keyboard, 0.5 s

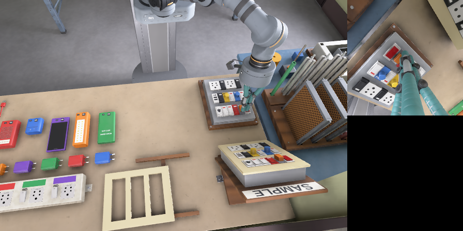R 275 689 426, 3 98 -22, 12 -22 -97, 2. Base. Camera 773, 0 87 49, 100 -1 0

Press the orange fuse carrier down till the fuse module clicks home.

> a1 f21 x2
